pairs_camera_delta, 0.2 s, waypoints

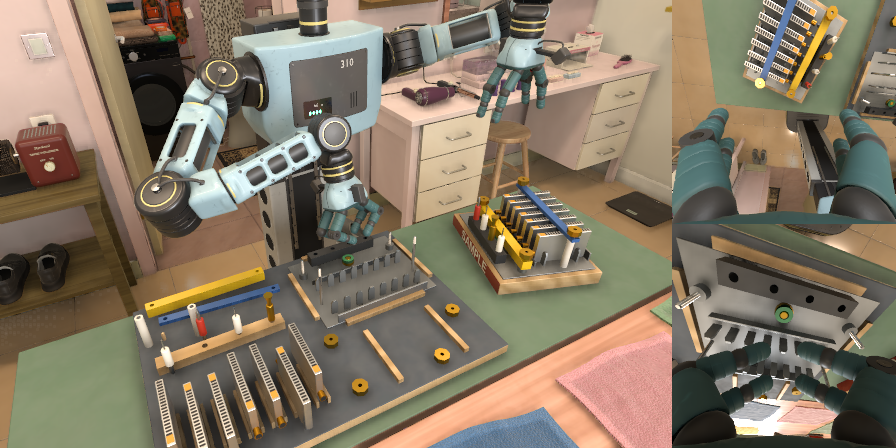R 38 36 879, 23 91 35, 73 -39 55, 22, tips 19 -19 110, 19 19 110, -19 19 109, -19 -19 109. L 352 -235 896, 3 83 56, -85 32 -43, 112, tips 19 66 131, 19 -66 131, -19 -66 131, -19 66 131. Base. Camera 607, -3 -83 -56

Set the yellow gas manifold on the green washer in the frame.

R: position x=+0 y=+0 z=+0 grip=+42 thumb thumb_x=+0 thumb_y=-27 thumb_z=+21 index index_x=+0 index_y=+28 index_z=+21 middle middle_x=+0 middle_y=+29 middle_z=+22 ring ring_x=+0 ring_y=-29 ring_z=+22 | L: position x=+0 y=+0 z=+0 rotation rx=-0.1 ry=+0.0 rz=+0.0
